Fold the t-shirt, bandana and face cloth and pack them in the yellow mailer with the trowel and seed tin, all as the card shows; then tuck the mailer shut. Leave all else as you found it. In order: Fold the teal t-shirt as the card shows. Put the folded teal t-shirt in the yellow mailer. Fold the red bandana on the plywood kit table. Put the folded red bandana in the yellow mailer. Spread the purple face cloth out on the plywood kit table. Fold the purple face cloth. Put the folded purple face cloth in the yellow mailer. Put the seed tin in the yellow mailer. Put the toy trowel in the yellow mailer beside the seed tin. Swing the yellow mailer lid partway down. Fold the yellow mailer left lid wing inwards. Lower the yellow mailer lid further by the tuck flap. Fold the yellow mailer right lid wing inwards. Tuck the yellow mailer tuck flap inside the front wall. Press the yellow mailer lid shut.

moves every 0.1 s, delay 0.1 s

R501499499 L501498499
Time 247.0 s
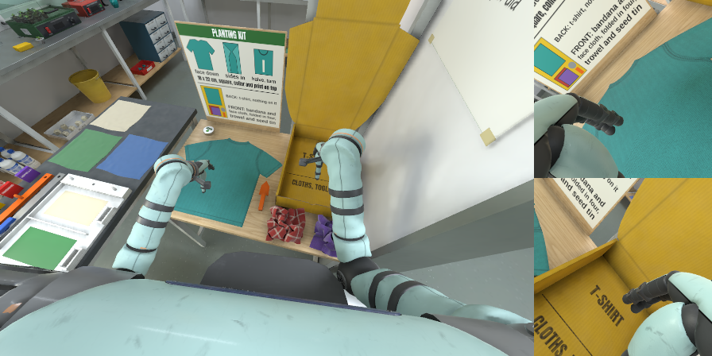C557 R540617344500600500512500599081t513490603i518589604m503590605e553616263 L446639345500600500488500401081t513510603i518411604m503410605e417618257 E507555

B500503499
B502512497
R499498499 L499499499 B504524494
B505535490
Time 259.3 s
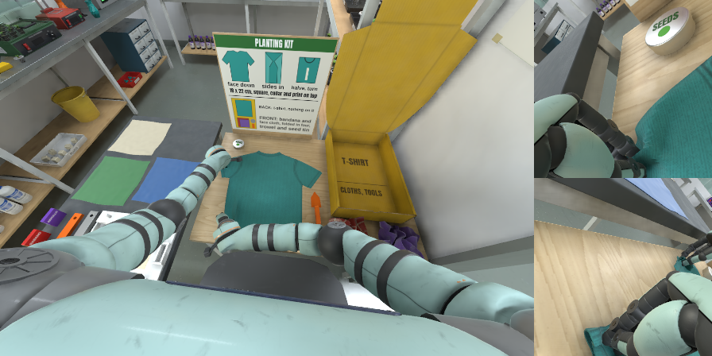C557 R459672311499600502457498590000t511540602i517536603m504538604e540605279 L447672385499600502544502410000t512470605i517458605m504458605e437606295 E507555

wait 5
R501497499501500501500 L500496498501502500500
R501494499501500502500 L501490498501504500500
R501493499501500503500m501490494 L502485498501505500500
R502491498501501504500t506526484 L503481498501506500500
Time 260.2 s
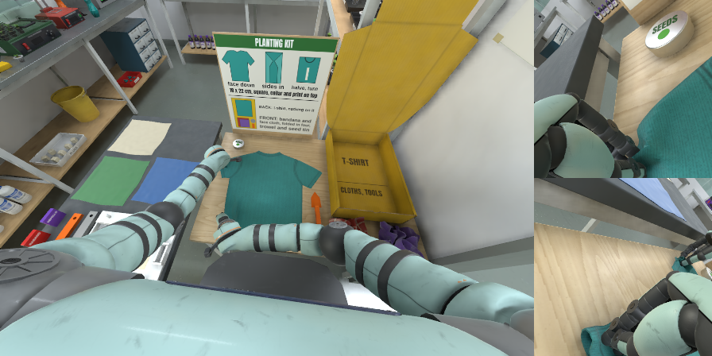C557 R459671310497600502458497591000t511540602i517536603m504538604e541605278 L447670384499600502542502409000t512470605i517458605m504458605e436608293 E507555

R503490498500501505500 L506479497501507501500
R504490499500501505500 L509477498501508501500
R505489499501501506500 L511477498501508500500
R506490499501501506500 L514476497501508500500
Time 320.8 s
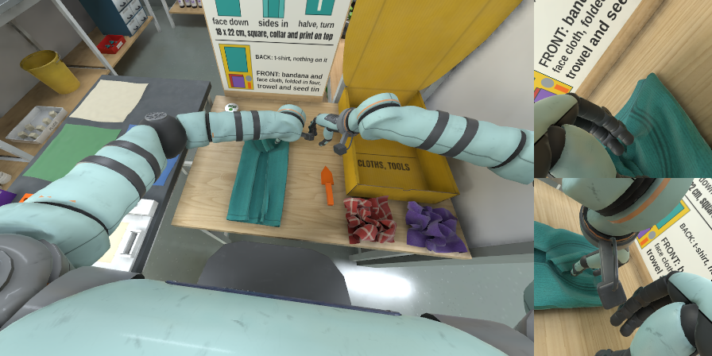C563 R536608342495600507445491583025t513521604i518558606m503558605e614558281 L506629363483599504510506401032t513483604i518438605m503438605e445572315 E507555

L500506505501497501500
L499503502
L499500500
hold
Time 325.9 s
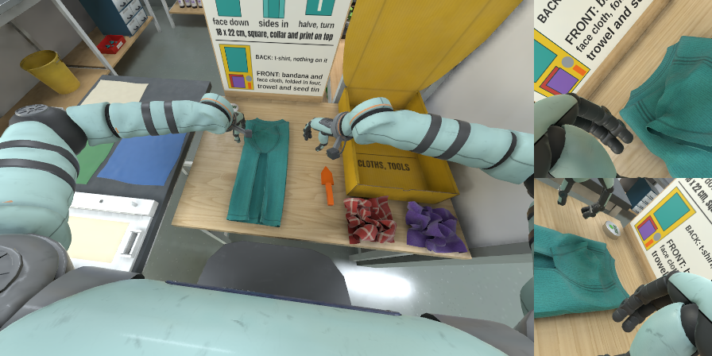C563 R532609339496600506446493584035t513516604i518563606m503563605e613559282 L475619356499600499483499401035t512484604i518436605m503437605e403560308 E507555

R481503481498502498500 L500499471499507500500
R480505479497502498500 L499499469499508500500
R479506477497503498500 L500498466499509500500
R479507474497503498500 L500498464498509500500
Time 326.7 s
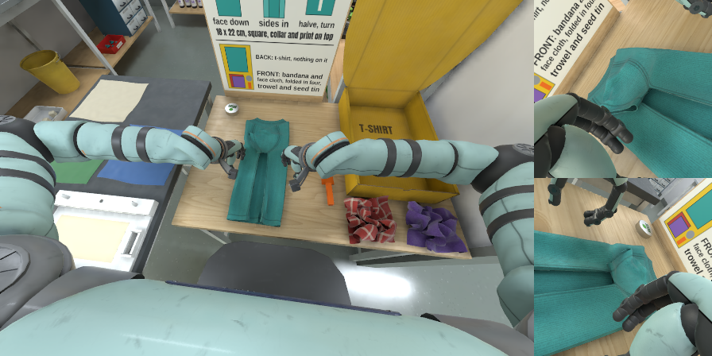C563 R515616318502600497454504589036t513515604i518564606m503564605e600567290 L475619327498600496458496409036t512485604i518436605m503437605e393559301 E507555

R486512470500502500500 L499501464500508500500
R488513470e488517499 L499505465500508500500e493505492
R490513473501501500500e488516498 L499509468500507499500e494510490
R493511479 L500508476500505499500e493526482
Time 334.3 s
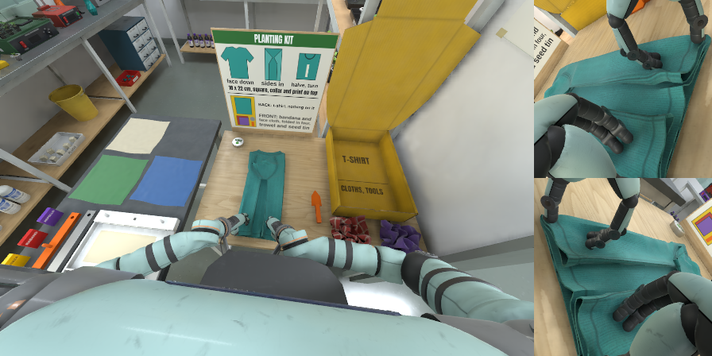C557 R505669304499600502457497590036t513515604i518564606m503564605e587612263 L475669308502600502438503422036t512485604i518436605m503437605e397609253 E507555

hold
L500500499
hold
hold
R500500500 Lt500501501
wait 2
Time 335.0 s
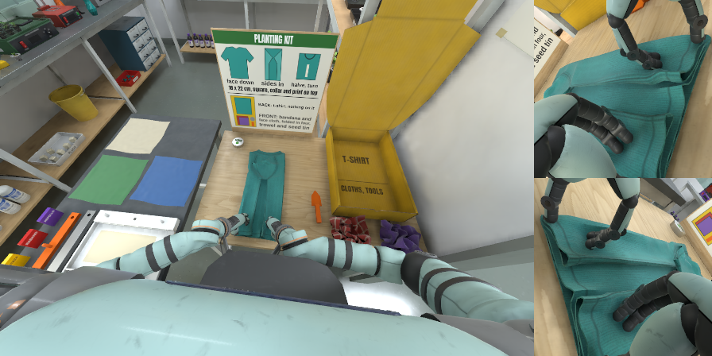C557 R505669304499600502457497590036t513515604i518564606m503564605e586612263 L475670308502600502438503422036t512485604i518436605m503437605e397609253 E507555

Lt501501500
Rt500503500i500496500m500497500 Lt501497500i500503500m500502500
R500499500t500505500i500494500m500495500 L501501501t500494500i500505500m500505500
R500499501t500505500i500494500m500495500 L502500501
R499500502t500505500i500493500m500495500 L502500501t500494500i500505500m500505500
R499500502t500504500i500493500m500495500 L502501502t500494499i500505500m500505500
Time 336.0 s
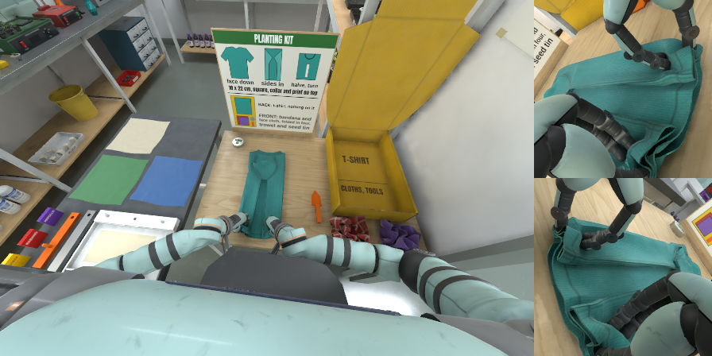C557 R504669306499600502457497590017t513523605i518551606m503554605e586612264 L476670310502600502438502422018t512476604i518446605m503446605e398610254 E507555

R499500501t500505500m500495500 Lt500496500i500505500m500505500
R499500502t500506500i500493500m500495500 L501501501t500495500i500505500m500505500
R499500502t500506500i500492498m500494500 L502501502i500506500m500505500
R499500502t500507500i500493498m500494500 L502501502t500495500i500506500m500505500
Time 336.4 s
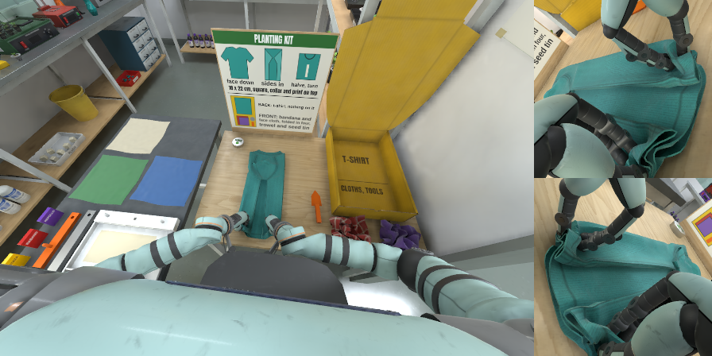C557 R504669307499600502457497590006t513528605i518544606m503547606e585611265 L477670311502600502438503422009t512473605i518452606m503452605e399610255 E507555

R499500502m500494499 L502501502t500494500i500506500m500506500
R499500502t500503499m500494499 Lt500493499i500507498m500506499
Rt501510498i499496499m500497499 L501501501t500498499i500507498m500506499
Rt501515496i499493497m501496498 Lt500493498i500504499m500502499
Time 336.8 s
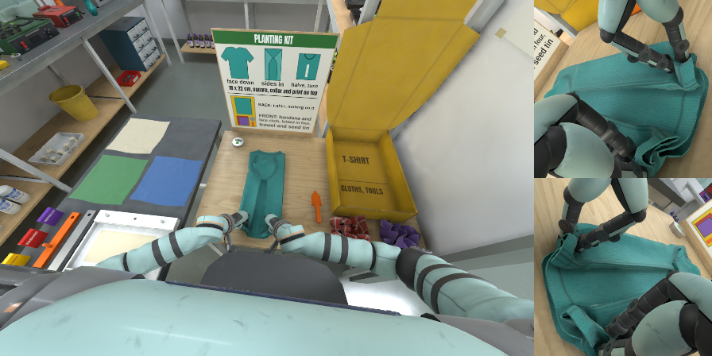C557 R503669308499600502457497590002t512527606i518541605m503542606e584611266 L477669311501600502438503422002t512472606i518458605m503457606e400610256 E507555

R500501500t501520494i498490496m501496497 Lt501487496i499505498m501503498
Rm501495497 Lt501482495i499508497m501504498
Lt502481494i499509496
Lm500504498
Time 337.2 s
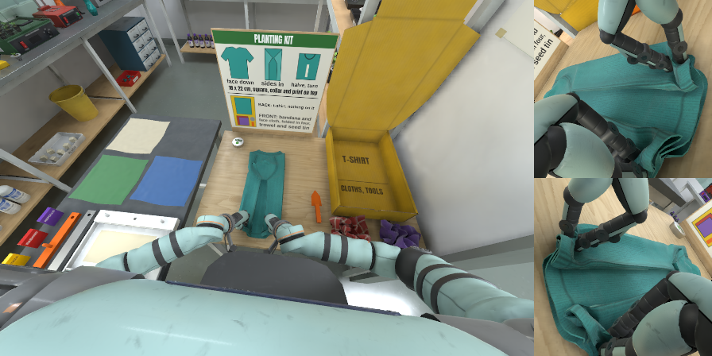C557 R503669308499600502457497590001t511529606i515541605m504543606e584611266 L477669311501600502438502422001t513472605i518460605m504458605e400610256 E507555

R501501500 Lm500505497
hold
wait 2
R502496502499500499500 L500496502499500501500
R503492504 L500491504
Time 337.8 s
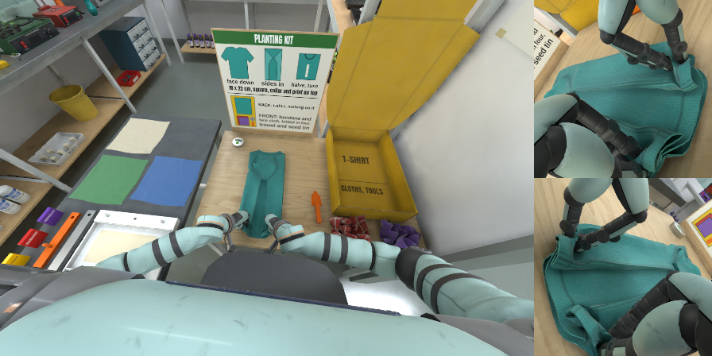C557 R503669308499600502457498590001t511529606i514541605m504543606e584611266 L477669312501600502438502422000t513472605i520460605m503458605e400610256 E507555

R503488506499500499500 L500487506499499501500
R502484507498501499500 L500484507499499501500
R503482509498501499500 L500482508498499501500
R503481510498501499500 L500480509498499501500
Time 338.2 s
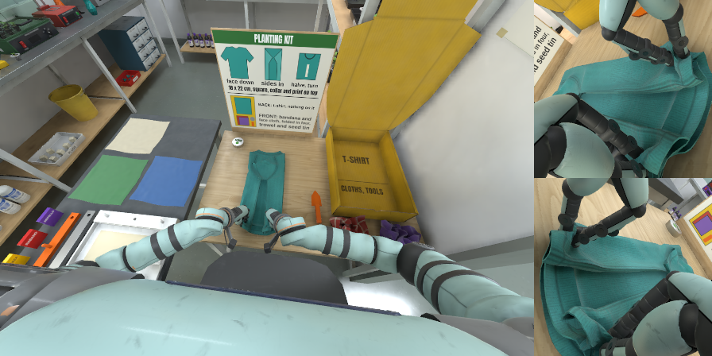C557 R504664310501600500458500591001t511529606i514541605m504543606e585610268 L477665314500600500439500421000t513471605i520459605m503458605e399610259 E507555

R503479512498502499500 L501478512498499502500
R502478514498502499500e500491514 L502477514498498502500
R502476517498502499500 L502477516
R503475519 L502475518499498501500
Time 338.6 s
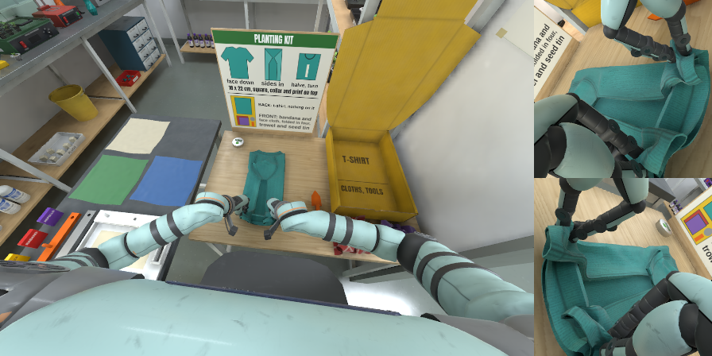C557 R505655317502600496461504592001t511529606i514541605m504543606e585607273 L477655320497600496441496420000t513471605i520459605m503458605e400609265 E507555

R503475520499502500500 L503474520499498501500
R503474522499503500500 L504474523499498501500
R503476524499502499500 L503477525499498501500
R503479527499502499500 L503479526499498501500
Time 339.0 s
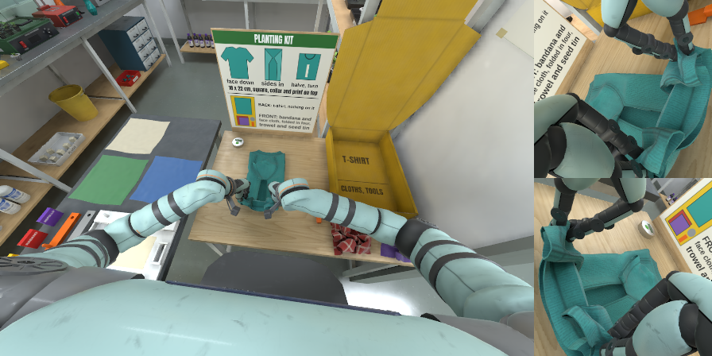C557 R506645325502600494463506593001t511529606i514541605m504543606e584603279 L478645328496600495443494418000t513471605i520459605m503458605e403606275 E507555

R503481528499503500500 L504481528499497501500
R504483529499503500500e495484519 L504483529499497501500
R504485530499502499500 L504485530499498501500
R504487531499502499500 L504487531499498501500
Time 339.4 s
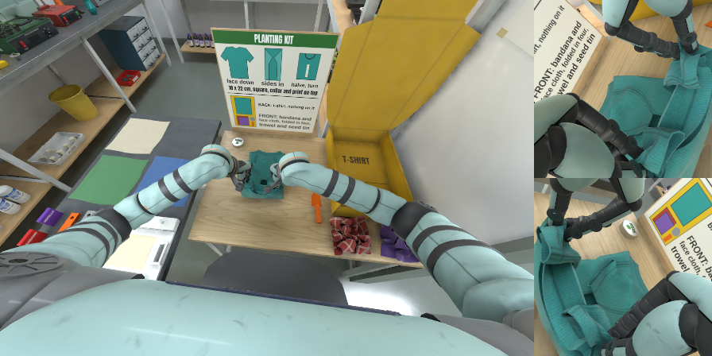C557 R508636340503600491467509594001t511529606i514541605m504543606e582596287 L480636343495600492447491416000t513471605i520460605m503458605e407603286 E507555

R504491530499502500500 L504491530499498501500
R504494529499502500500 L504495528500498501500
R504497527499502499500 L504498526500498500500
R503500525 L503500525499498500500
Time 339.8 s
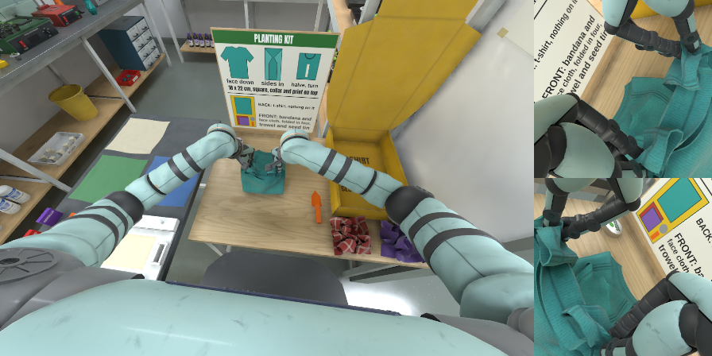C557 R510633353504599489470512595001t511529606i514541605m504543606e578590293 L482634356494599490449488415000t513471605i520460605m503458605e413599295 E507555

R503502523500501500500 L503502523
R503503521500502500500 L503503521500499501500
R503504518 L503504519500499501500
R503504516500501500500 L503504516500499500500
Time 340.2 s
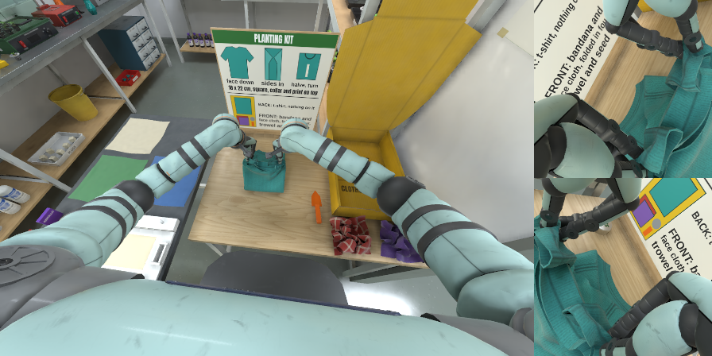C557 R511635362504599487472513595001t511529606i514541605m504543606e572587297 L483635366494599488451487414000t513471605i520460605m503458605e419596301 E507555

R502505513 L502504513500499501500
R502503510500501500500 L502503510
R501501505 L500502505500499500500
L500499501
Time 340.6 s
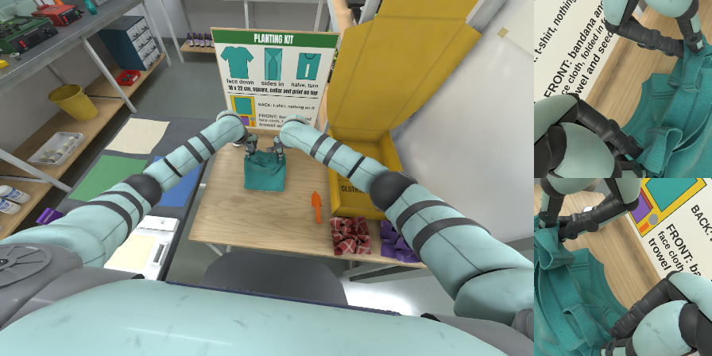C557 R511638369504599486474514595001t511529606i514541605m504543606e568585299 L484638373493599487452485413000t513471605i520460605m503458605e424594304 E507555

hold
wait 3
R501498499
hold
Re501502503 L501497499e500504503
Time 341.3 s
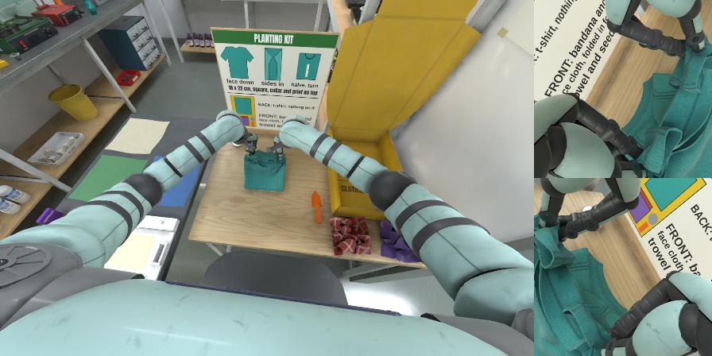C557 R512638369504599486474514595001t511529606i514541605m504543606e568585299 L483638373493599487453486413000t513471605i520460605m503458605e424594305 E507555

R500497499e502506505 Le498507504
Re503509505 Le497510505
Re504510506 L500497499e497511506
Re504513506 Le497513507
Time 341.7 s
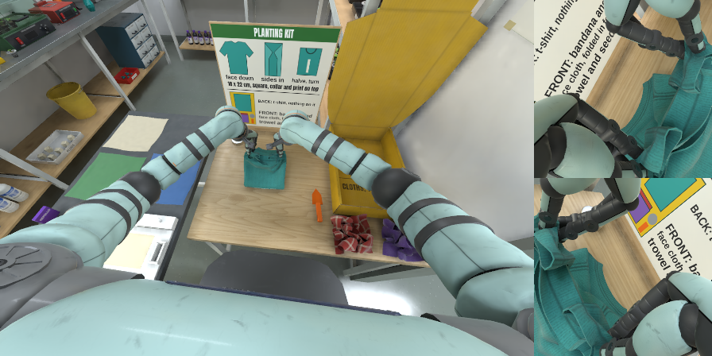C557 R511634369504599487474514595001t511529606i514541605m504543606e569583300 L484634372493599488453486413000t513471605i520460605m503458605e423593305 E507555

Re504514507 Le497514508
Re504514508 Le497514508
Re504514508 L500497499e497514509
Re504514508 Le498514509
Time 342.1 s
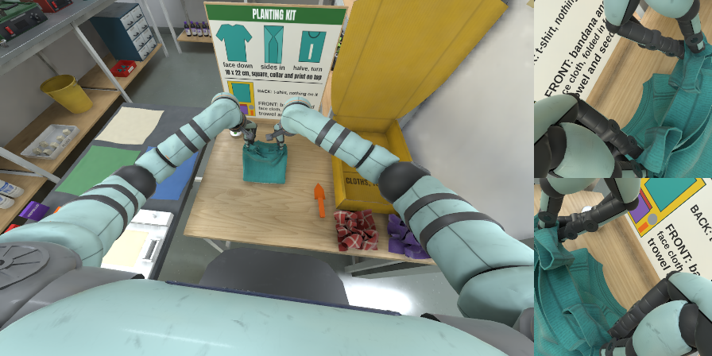C559 R511626366504599487474514595001t511529606i514541605m504543606e571582300 L483626369493599488453486413000t513471605i520460605m503458605e421592305 E507555

Re503514508 Le498514509
Re503513508 Le498513509
R501498499e502511508 L501498499e499511509
Re501510507 Le499509508
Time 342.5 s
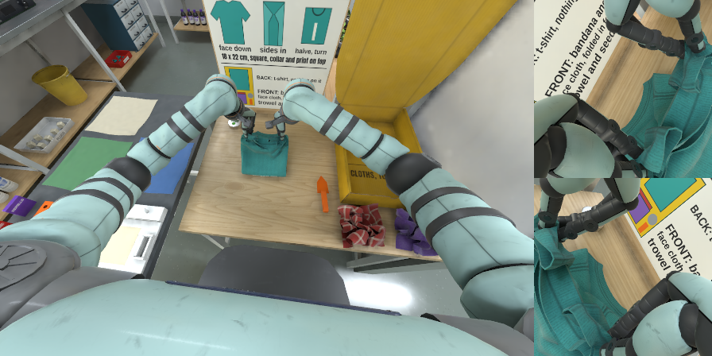C560 R511616363503599487474514595001t511529606i514541605m504543606e573579299 L483616366493599488453486413000t513471605i520460605m503458605e419588305 E507555

R500499498e500508506 L500499499e499508506
Re500505505 Le500506505
hold
R501499499
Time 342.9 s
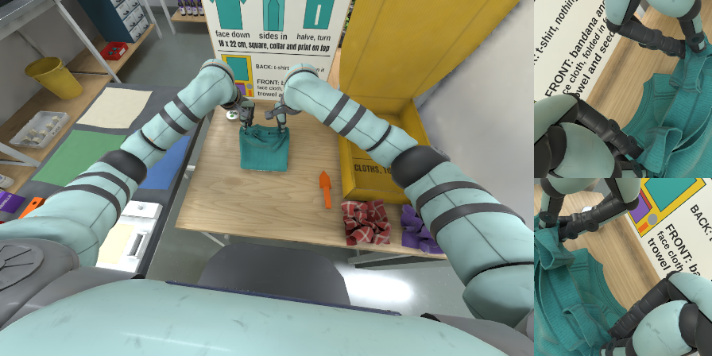C562 R510609359504599487474514595001t511529606i514541605m504543606e574576299 L482609363493599488453486413000t513471605i520460605m503458605e418585305 E507555

R501499499499500500500
hold
hold
R501502503 L501502503
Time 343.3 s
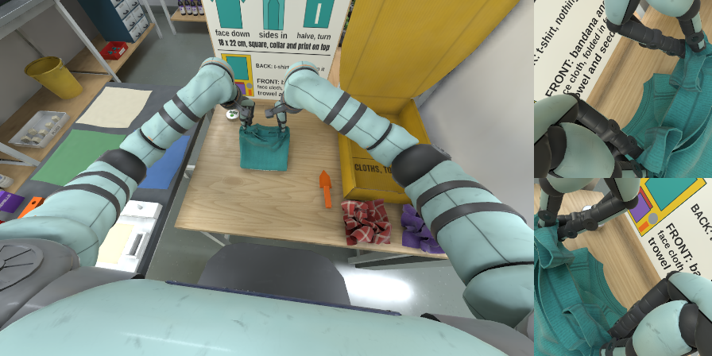C562 R510609360504599486474515595001t511529606i514541605m504543606e574575299 L482609363493599488453486413000t513471605i520460605m503458605e418585305 E507555

R501506507 L501505507
R502508511501500500500 L501508511
R502510514 L501511514
R502513515 L501514515
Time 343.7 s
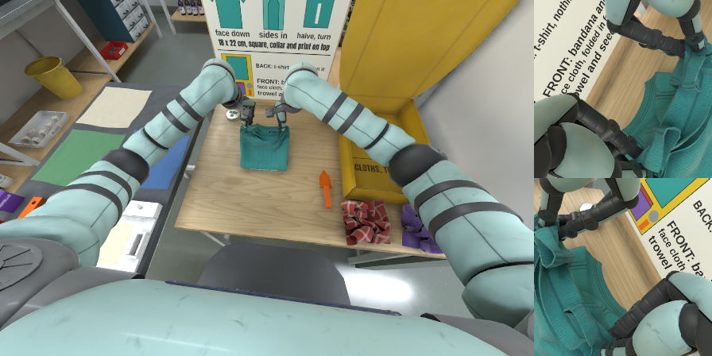C562 R511612363504599486474515595001t511529606i514541605m504543606e572576299 L483612366493599487453486413000t513471605i520460605m503458605e420585306 E507555

R503516515 L502516516
R502518515 L502517515
R502518514501500500500 L502518514
R502519512 L502519513
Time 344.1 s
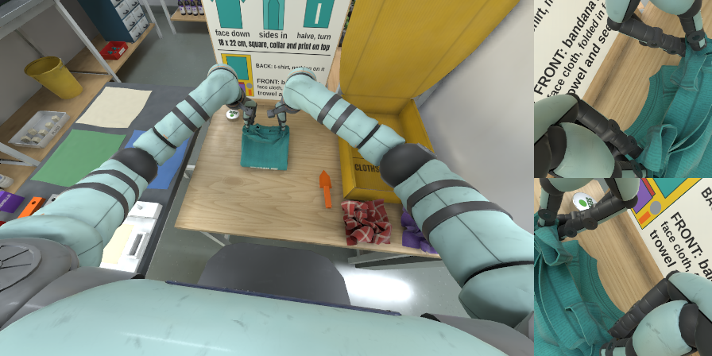C562 R512619370504599486474515595001t511529606i514541605m504543606e567576300 L483619373493599487453485413000t513471605i520460605m503458605e424586307 E507555

R502520511 L502519511
R502518509 L501518508
R502516506 L501517506
R501514504 L501514505
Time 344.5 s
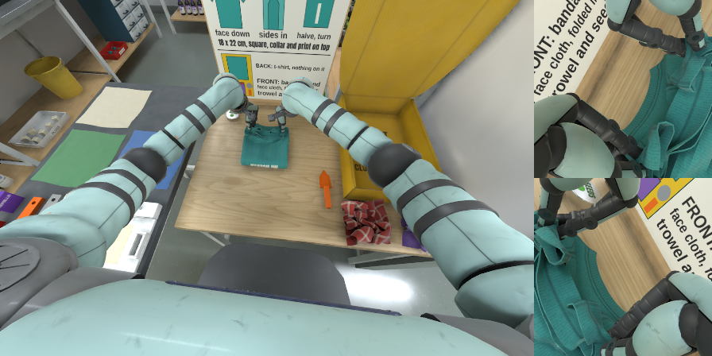C562 R512627375504599486473514595001t511529606i514541605m504543606e561576300 L484627379493599487453485413000t513471605i520460605m503458605e429586307 E507555

R501510502 L501510503
R501504501 L501504500
R500500499501500500500 L500500499
hold
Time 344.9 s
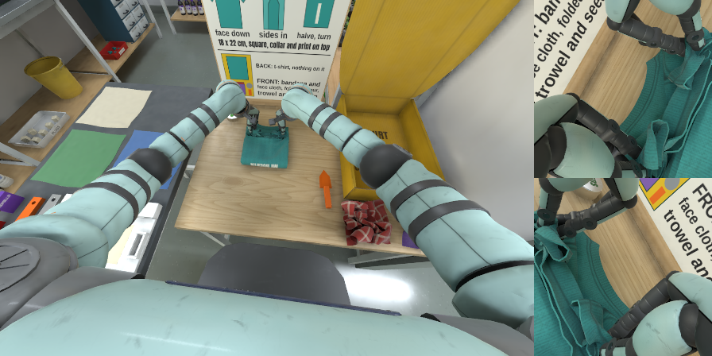C562 R513634378504599486474514595001t511529606i514541605m504543606e558576300 L484634381493599487453486413000t513471605i520460605m503458605e432587307 E507555

hold
hold
R501498498501500501500t503517494i502490496m500496498 L500498498502500499500t501484495i497507497m501503498
R501497497503500501500t502508497i503498499m499503499 L500497498504500498500t501493498i498499500m500496500
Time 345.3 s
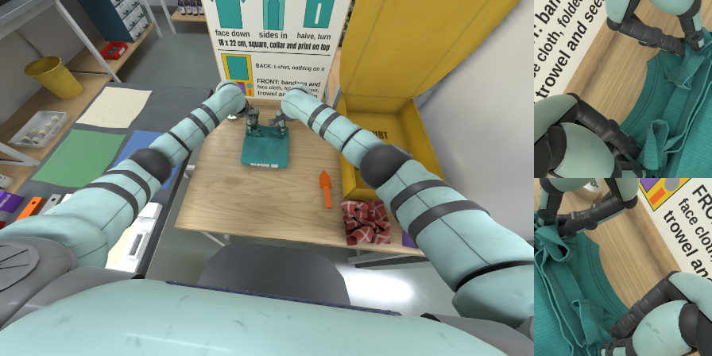C562 R512634378504599487473513595001t511529606i514541605m504543606e558577300 L484634381493599487453486413000t513471605i520460605m503458605e432587307 E507555

R501497496505501501500t502495499i503511501m499512500 L500497497505500498500t500505499i499487501m500488500
R501497496507501502500t501489499i501514500m500516500 L500496496506500497500t500511499i500482501m500484500
R501496496507501502500t500487499i501519500m500514500 L500496496506499497500t500513500i499481500m500486500
R501497496506501502500t500492500i500512500 L500496497506499497500t500508500i499490499
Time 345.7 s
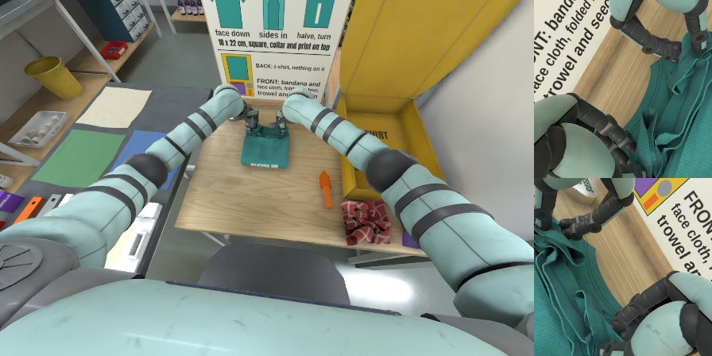C562 R512633377502600493474508596008t513528605i517547606m503550605e563580298 L484633381496600493452492412008t513472605i518453606m503451605e428590304 E507555

R500497496505500502500t500497500i500506500 L500497497506500497500
R501498497504500502500 L500498497504500498500
R501498498 L500498498502500499500
R500498498501500500500
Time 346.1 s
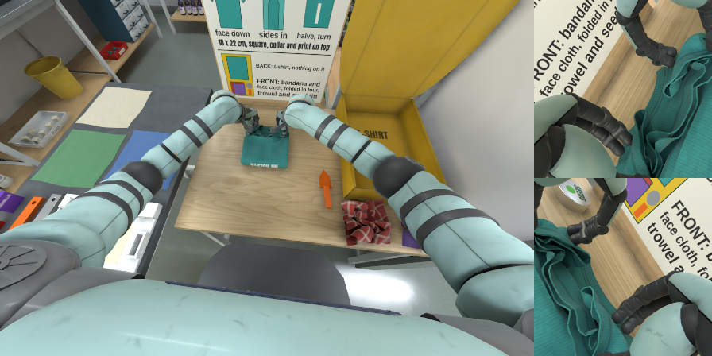C562 R513632377499600503475497597031t513518605i518561606m503561605e567583296 L484632380501600503453503412030t513482604i517439605m503439605e425592302 E507555

hold
hold
R499497497502499501500 L502497497501498499500
R497495495505498502500 L503495494502496499500
